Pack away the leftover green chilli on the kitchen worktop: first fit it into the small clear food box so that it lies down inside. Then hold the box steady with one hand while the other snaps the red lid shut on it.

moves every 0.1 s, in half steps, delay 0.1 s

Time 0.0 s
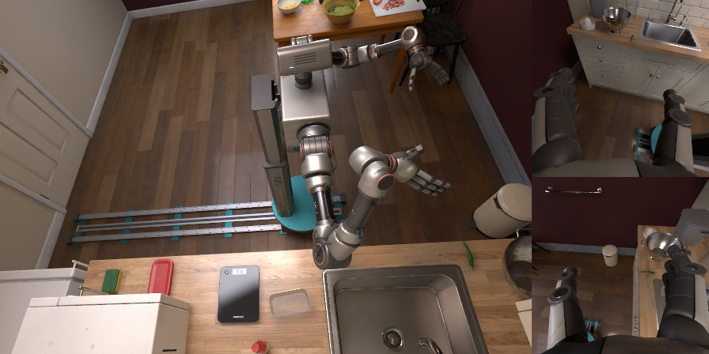C559 R594712369589545511515494401126t500425645i523574647m500574647r477574647e517750316 L640759502520541411402499478126t500576645i523426647m500426647r477426647e570784587

hold
Ri500503499r500503499
Ri500511495r500511495
Ri500517491r500517491
Ri500521487r500521487
Ri500517489r500517489
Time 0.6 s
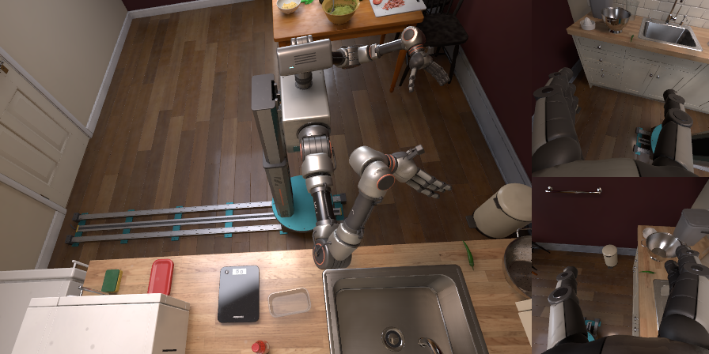C559 R594712369589545511515494401126t500425645i523589639m500574647r477589639e517750316 L640759502520541411402499478126t500576645i523426647m500426647r477426647e570784587

Ri500512492r500512492
Ri500508494r500508494
hold
hold
Li500498499r500498499
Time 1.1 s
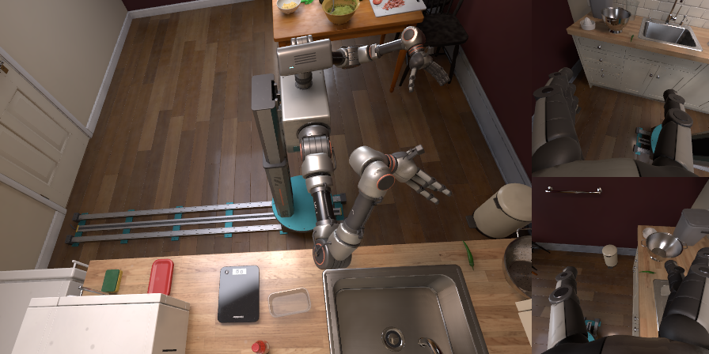C559 R594712369589545511515494401126t500424645i523602629m500574647r477602629e517750316 L640759502520541411402499478126t500576645i523426646m500426647r477426646e570784587

Li500490495r500490495
Li500486493r500486493
Li500480489r500480489
Li500485491r500485491
Li500487491r500487491
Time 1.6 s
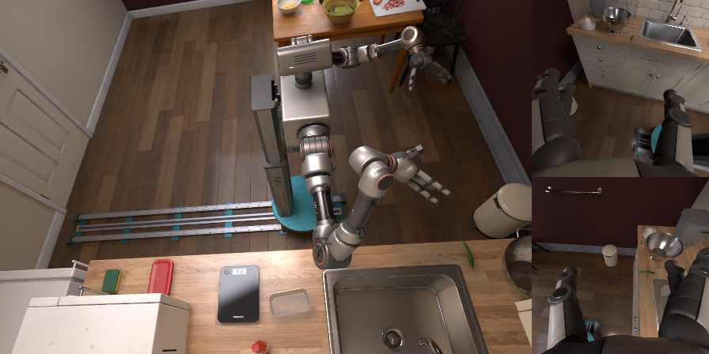C559 R594712369589545511515494401126t500424645i523602629m500574647r477602629e517750316 L640759502520541411402499478126t500576645i523405636m500426647r477405636e570784587

Li500491492r500491492
hold
hold
R500504500 L500504500
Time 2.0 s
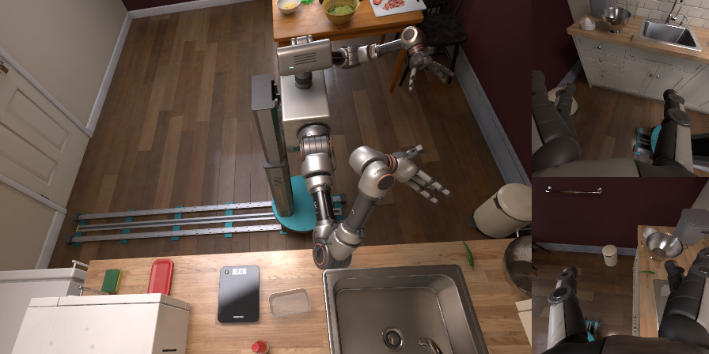C559 R594712369589545511515494401126t500424645i523602629m500574647r477602629e517750316 L640759502520541411402499478126t500576645i523399629m500426647r477399629e570784587

R500514500e500514500 L500514500i500499500r500499500e500514500
R500528500e500528500 L500528500i500500501r500500501e502530500
R500540500e500540500 L500540500i500500501r500500501e500540500
R502550500e500550502 L502548500e496544500
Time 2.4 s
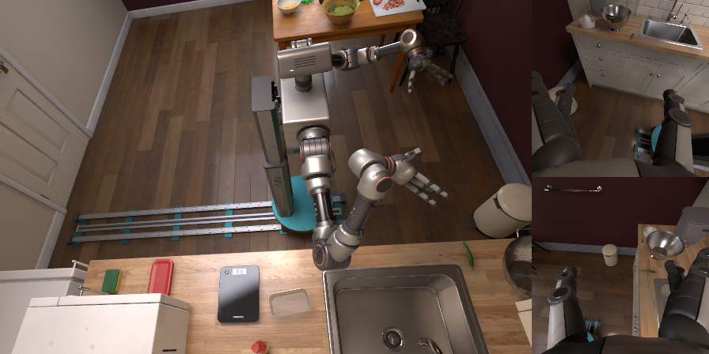C559 R594719369589545511515494401126t500424645i523602629m500574647r477602629e517756316 L640766502520541411402499478126t500576645i523397629m500426647r477397629e569789587

R500550500e500550502 L500550500e496544500
R500542500e500542500 L500544500i500499499r500499499e498542500
R500538500e500538500 L500538500e500540500
R500538500e500538500 L500538500e500540500
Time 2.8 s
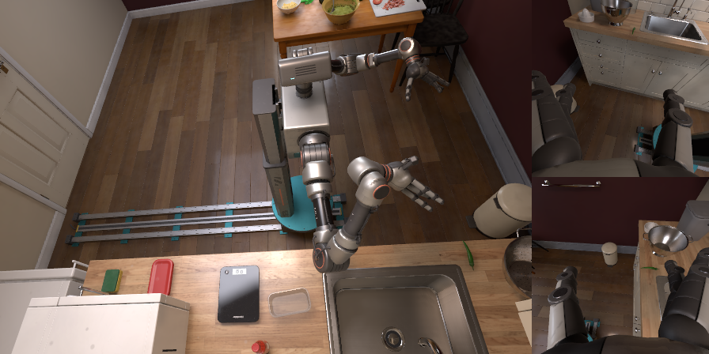C559 R594728369589545511515494401126t500424645i523602629m500574647r477602629e517766316 L640775502520541411403499478126t500576645i523399630m500426647r477399630e569799587

R500540500e500538500 L500538500e500540500
R500538500e500538500 L500538500e500540500
R500540500e500540500 L500540500e500540500
R500540500e500540500 L500540500e500540500
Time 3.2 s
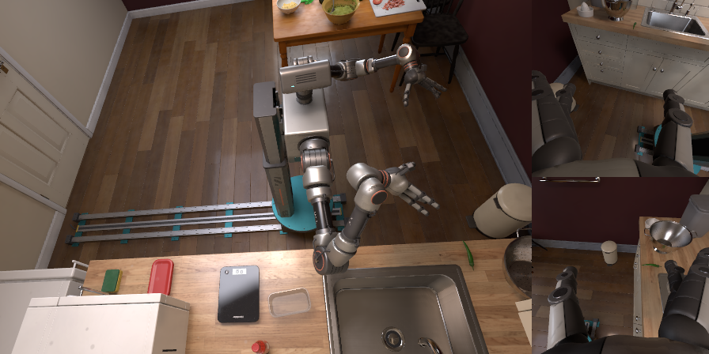C559 R594737369589545511515494401126t500424645i523602629m500574647r477602629e517775316 L640784502520541411402499478126t500576645i523399630m500426647r477399630e569808587

R500538500e500538500 L500538500e500538500
R500536500e500536500 L500536500e500536500
R500532500e500530498 L500532500e502534500
R500520500e500518496 L500520500e506528501
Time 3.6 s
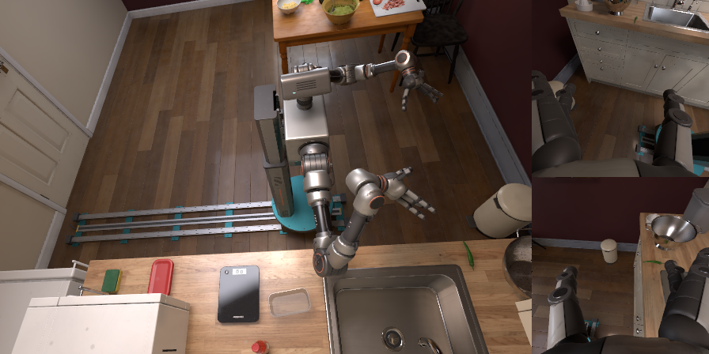C559 R594745369589545511515494401126t500424645i523602629m500574647r477602629e517783316 L640792502520541411402499478126t500576645i523399630m500426647r477399630e569816587

hold
hold
hold
hold
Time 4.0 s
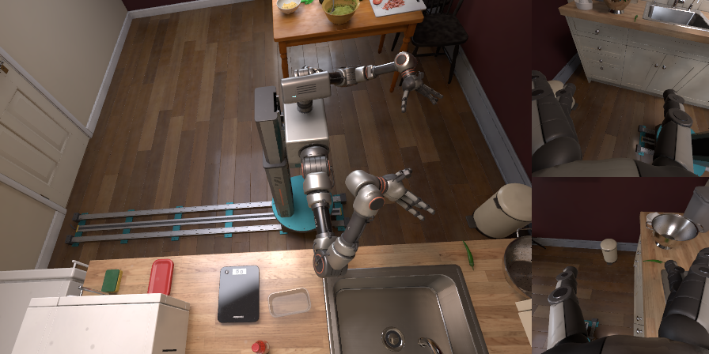C559 R594745369589545511515494401126t500424645i523602629m500574647r477602629e517783316 L640792502520541411402499478126t500576645i523399630m500426647r477399630e570817587

hold
B503500499
B513500494
B529500488
B543500483
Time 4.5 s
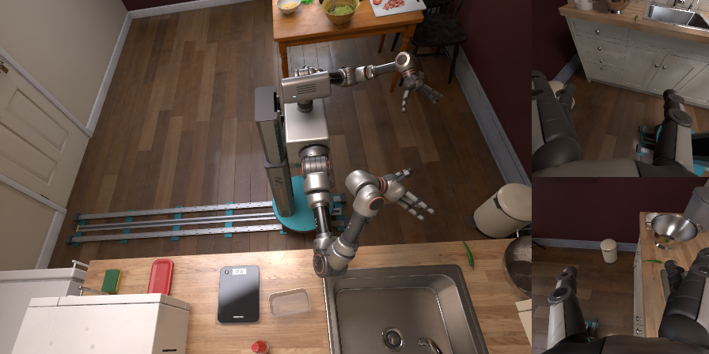C559 R595745368589544509514494401126t500424645i523602629m500574647r477602629e520783316 L643792500519541411402499479126t500576645i523399630m500426647r477399630e578817586

B550501480
B548501480
B539501484
B523502491
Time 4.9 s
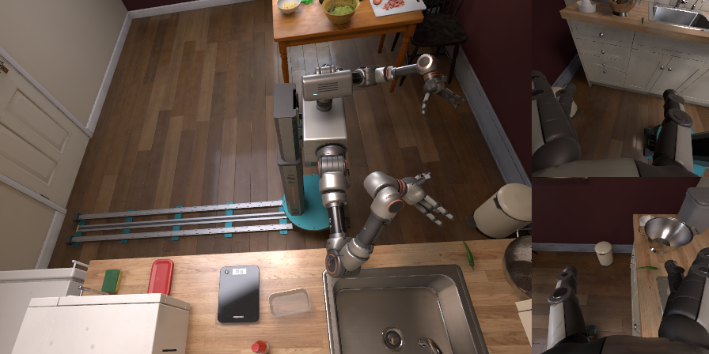C559 R612746362589545504508494400126t500424645i523602629m500574647r477602629e531783315 L667793492513541410401498485126t500576645i523399630m500426647r477399630e604817581

L492496501
hold
hold
hold
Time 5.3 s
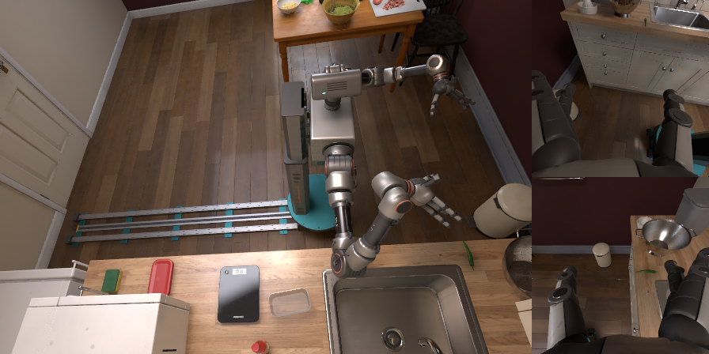C559 R613745362589545503507494400126t500424645i523602629m500574647r477602629e532783315 L669792490513541410401499486126t500576645i523399630m500426647r477399630e606817581

hold
hold
hold
hold
